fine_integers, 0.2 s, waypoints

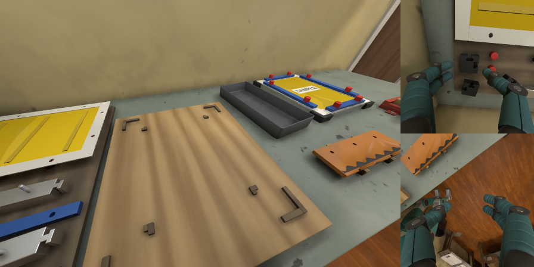R 333 -432 200, 0 0 -100, 1 -100 0, 59, tips 0 -39 146, 12 38 147, -12 38 147. L 322 686 70, 3 2 -100, -85 -53 -4, 56, tips 0 37 146, 12 -36 147, -12 -36 147. Base. Head 12 41. Camera 190 17 246, 74 15 -66, 20 -98 0
33302,-43165,19965,-31400,-100,76,5942,0,-3893,14554,1151,3758,14654,-1151,3759,14654,32239,68634,6984,-27196,15060,-239,5576,0,3735,14583,1151,-3551,14689,-1152,-3551,14689,0,0,0,2011,7220

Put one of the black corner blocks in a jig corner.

33306,-43152,19960,-31401,-100,79,6042,0,-3952,14551,1151,3841,14656,-1151,3841,14656,31944,68574,5184,-27201,15062,-224,5617,0,3790,14507,1152,-3584,14693,-1152,-3584,14693,-11,9,1,2013,7206
